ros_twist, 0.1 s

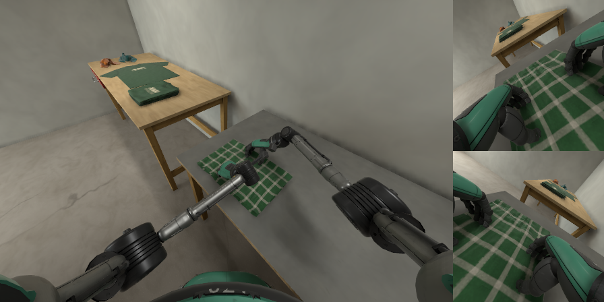R 608 -135 17, -10 15 -98, 67 74 5, 58, tips 15 10 125, 21 83 125, 4 83 125, -13 83 122, -28 86 109. L 502 -28 17, 15 -11 -98, -75 -66 -4, 57, tips 15 -11 124, 21 -83 125, 4 -83 126, -12 -83 122, -27 -86 109. Base. Head 0 42. Camera 106 0 577, 71 0 -71, 0 -100 0

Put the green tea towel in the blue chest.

right_twist: {linear: {x: 0.000, y: 0.000, z: 0.000}, angular: {x: 0.00, y: 0.00, z: 0.00}}
right_gripper: {position: 0.050}
right_thumb: {thumb_x: 0.000, thumb_y: 0.059, thumb_z: -0.010}
right_index: {index_x: 0.000, index_y: -0.020, index_z: 0.000}
right_middle: {middle_x: 0.000, middle_y: 0.000, middle_z: 0.000}
right_ring: {ring_x: 0.000, ring_y: -0.040, ring_z: 0.000}
right_little: {little_x: 0.000, little_y: -0.040, little_z: 0.000}
left_twist: {linear: {x: 0.003, y: -0.001, z: -0.012}, angular: {x: 0.00, y: 0.00, z: 0.00}}
left_gripper: {position: 0.050}
left_thumb: {thumb_x: 0.000, thumb_y: -0.060, thumb_z: 0.000}
left_index: {index_x: 0.000, index_y: 0.020, index_z: 0.000}
left_middle: {middle_x: 0.000, middle_y: 0.000, middle_z: 0.000}
left_ring: {ring_x: 0.000, ring_y: 0.040, ring_z: 0.000}
left_little: {little_x: 0.000, little_y: 0.050, little_z: 0.000}
cmd_vel: {linear: {x: 0.000, y: 0.000}, angular: {z: 0.00}}
head: {pan: 0.00, tilt: 0.00}
